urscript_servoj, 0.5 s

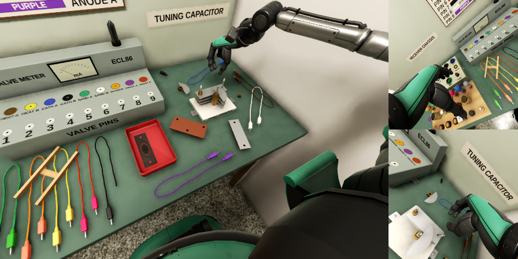R joints 102 80 -98 101 85 -48 10, 546 -370 916, 0 2 -100, 97 24 0, 18, tips 15 30 124, 24 63 126, 6 64 126, -10 40 66, -21 39 59. L joints 85 127 -52 140 105 -65 20, 320 378 1071, 0 0 -100, -100 0 0, 96, tips 15 12 123, 21 -106 124, 4 -106 125, -13 -107 122, -28 -104 102. Torso joints 222. Base. Head -28 47. Camera 134 -37 1261, 49 -32 -81, -46 -89 7
servoj([1.7883, 1.3955, -1.7191, 1.7671, 1.4782, -0.8459, 0.1720]) # right
rq_move(206) # right
set_thumb([0.015, 0.030, 0.124]) # right
set_index([0.024, 0.063, 0.126]) # right
set_middle([0.006, 0.064, 0.126]) # right
set_ring([-0.010, 0.040, 0.066]) # right
set_little([-0.021, 0.039, 0.059]) # right
servoj([1.4846, 2.2250, -0.9008, 2.4474, 1.8313, -1.1410, 0.3430]) # left
rq_move(0) # left
set_thumb([0.015, 0.012, 0.123]) # left
set_index([0.021, -0.106, 0.124]) # left
set_middle([0.004, -0.106, 0.125]) # left
set_ring([-0.013, -0.107, 0.122]) # left
set_little([-0.028, -0.104, 0.102]) # left
set_torso([0.222])
set_base([0.000, 0.000, 0.0000])
set_head([-0.4814, 0.8199])

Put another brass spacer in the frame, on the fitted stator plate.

servoj([1.6754, 1.5875, -1.7584, 1.8064, 1.3410, -0.7152, 0.2928]) # right
set_middle([0.006, 0.064, 0.125]) # right
set_ring([-0.010, 0.040, 0.065]) # right
set_little([-0.022, 0.039, 0.060]) # right
